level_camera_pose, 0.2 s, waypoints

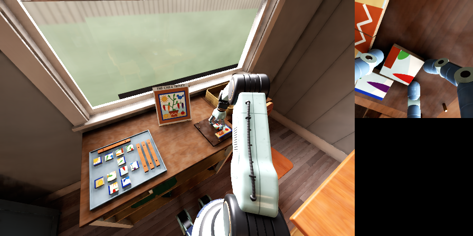R 293 685 598, -2 100 -1, -50 0 87, 49, tips 0 -52 147, 20 12 147, -20 11 147. Base. Camera 717, 0 72 69, 100 0 0
R573671399498600499450500587049t500500500i500500500m500500500 B500500500

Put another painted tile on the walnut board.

R574671399508599487450515585049
